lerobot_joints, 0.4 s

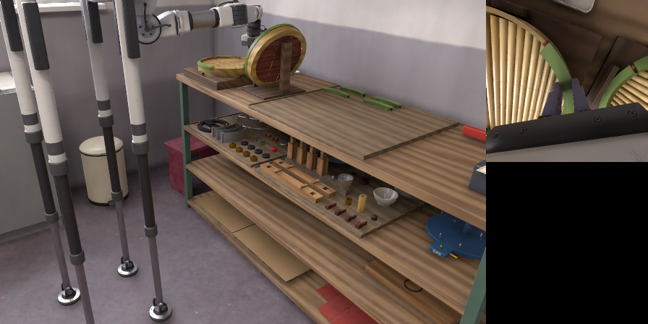R joints 15 94 -98 61 -82 84 17, 878 169 924, 1 1 -100, 46 -89 0, 19. Torso joints 671. Base. Camera -406 -1391 1365, 56 70 -44, 79 -61 2
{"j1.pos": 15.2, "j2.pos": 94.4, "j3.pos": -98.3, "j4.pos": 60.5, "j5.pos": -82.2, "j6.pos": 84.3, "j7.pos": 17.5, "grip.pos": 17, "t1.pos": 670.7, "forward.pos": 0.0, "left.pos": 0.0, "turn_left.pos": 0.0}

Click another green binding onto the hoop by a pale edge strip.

{"j1.pos": 14.8, "j2.pos": 94.2, "j3.pos": -98.4, "j4.pos": 60.4, "j5.pos": -82.1, "j6.pos": 84.3, "j7.pos": 17.6, "grip.pos": 9, "t1.pos": 670.9, "forward.pos": 0.2, "left.pos": -0.2, "turn_left.pos": 0.0}
